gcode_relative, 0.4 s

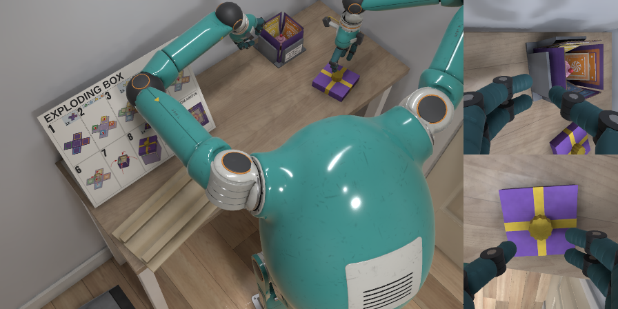R 452 -255 883, 0 -1 -100, 52 -85 1, 48, tips 0 -33 145, 12 32 146, -12 32 147. L 610 -33 919, 36 -47 -81, 12 -84 54, 15, tips 0 17 145, 12 -16 147, -12 -16 147. Base. Camera -392 416 2021, 49 -18 -85, -36 -93 0

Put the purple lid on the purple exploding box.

T1 G91 G1 X-0.4 Y1.2 Z-16.2 A0.0 B0.0 C0.0 S47.9
T2 G91 G1 X0.0 Y0.0 Z0.0 A0.0 B0.0 C0.0 S16.0
